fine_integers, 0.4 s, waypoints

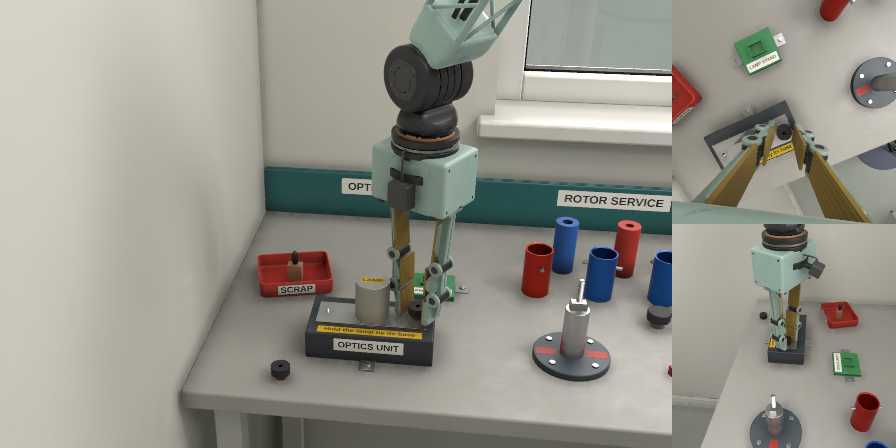R 602 -567 79, 0 0 -100, -85 53 0, 33. Base. Camera 572 499 745, 12 -88 -46, -99 -14 0
60153,-56659,7892,15204,-27471,3,3326,0,0,0

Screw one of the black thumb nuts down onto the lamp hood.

60088,-56622,7917,7792,-30413,-14,2133,-55,-1,0
